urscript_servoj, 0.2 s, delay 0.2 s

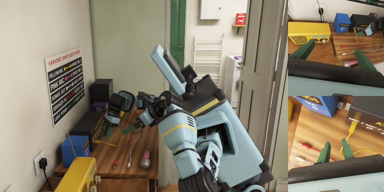R joints 114 21 -67 95 69 -91 35, 589 -38 104, 31 21 -93, 55 -84 -1, 32. L joints 105 77 -18 141 96 -85 -133, 401 274 310, 73 -34 -59, -36 -93 9, 110. Torso joints 307. Base. Camera 279 1220 725, 7 -95 -29, -100 -7 -1
servoj([1.9832, 0.3676, -1.1739, 1.6499, 1.2039, -1.5943, 0.6076]) # right
rq_move(182) # right
servoj([1.8406, 1.3465, -0.3185, 2.4609, 1.6784, -1.4785, -2.3274]) # left
rq_move(0) # left
set_torso([0.307])
set_base([0.000, 0.000, 0.0000])

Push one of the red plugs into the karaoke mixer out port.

servoj([1.9700, 0.3536, -1.1602, 1.6810, 1.2952, -1.5719, 0.3524]) # right
set_base([0.000, 0.000, 0.0001])
